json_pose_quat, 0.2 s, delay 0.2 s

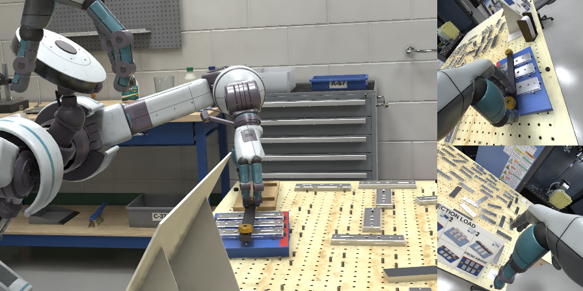R 561 -810 444, 0 0 -100, 100 0 0, 119, tips 21 -14 152, 30 130 154, 6 130 155. L 630 -25 71, 0 0 -100, -38 92 0, 43, tips 21 -26 153, 34 -89 154, 9 -89 154. Camera 944 -1650 521, -22 96 -19, 97 22 -6
{"right": {"position": [0.561, -0.810, 0.444], "rotation": [0.000, 0.707, 0.707, 0.000], "gripper": 0.119, "thumb": [0.021, -0.014, 0.152], "index": [0.030, 0.130, 0.154], "middle": [0.006, 0.130, 0.155]}, "left": {"position": [0.630, -0.025, 0.071], "rotation": [0.001, -0.194, 0.981, 0.001], "gripper": 0.043, "thumb": [0.021, -0.026, 0.153], "index": [0.034, -0.089, 0.154], "middle": [0.009, -0.089, 0.154]}}

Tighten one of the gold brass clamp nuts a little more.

{"left": {"position": [0.630, -0.023, 0.072], "rotation": [0.001, -0.190, 0.982, 0.001], "gripper": 0.020, "thumb": [0.022, -0.040, 0.153], "index": [0.034, -0.077, 0.154], "middle": [0.009, -0.075, 0.154]}}
